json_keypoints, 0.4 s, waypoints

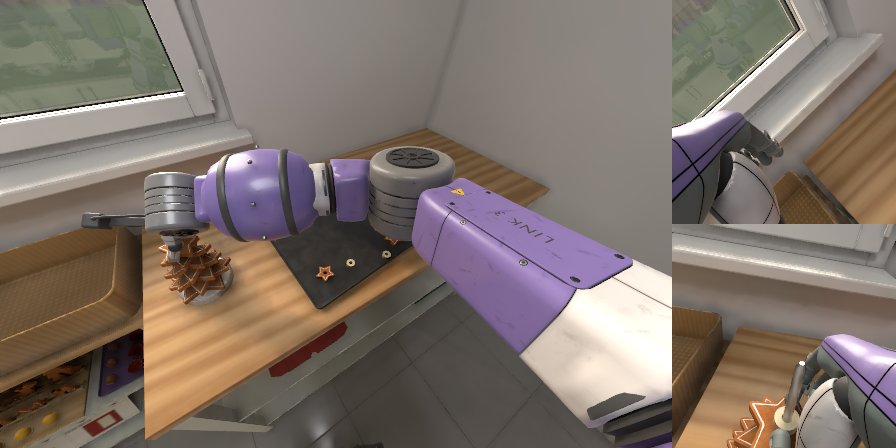R 460 277 143, -9 40 -91, 98 22 0, 14, tips 18 26 107, 18 66 108, 6 44 67, -10 42 58. L 441 447 345, 0 -1 -100, -99 -17 0, 96, tips 15 12 123, 21 -106 124, 4 -106 125, -13 -107 122. Base. Camera 142 -10 508, 68 -9 -73, -13 -99 0
{"right": {"points": [470.6, 228.8, 252.7, 443.2, 272.8, 143.2, 476.3, 280.3, 143.2], "thumb": [17.7, 25.8, 106.6], "index": [17.7, 65.8, 107.6], "middle": [6.4, 43.7, 66.8], "ring": [-10.0, 41.8, 58.4]}, "left": {"points": [440.5, 448.0, 465.1, 383.5, 437.4, 345.1, 497.8, 457.3, 345.1], "thumb": [15.1, 12.0, 123.1], "index": [21.1, -105.7, 124.2], "middle": [4.0, -106.2, 125.3], "ring": [-12.5, -106.9, 121.5]}, "base": [0.0, 0.0, 0.000]}

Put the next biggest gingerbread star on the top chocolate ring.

{"right": {"points": [471.0, 228.9, 252.8, 441.0, 272.3, 143.4, 478.6, 280.7, 143.2], "thumb": [16.8, 23.2, 106.6], "index": [16.8, 70.6, 107.3], "middle": [6.4, 43.5, 74.1], "ring": [-9.9, 39.9, 65.5]}, "left": {"points": [440.1, 448.2, 465.1, 383.1, 437.6, 345.1, 497.4, 457.5, 345.1]}, "base": [-0.4, 0.1, -0.001]}
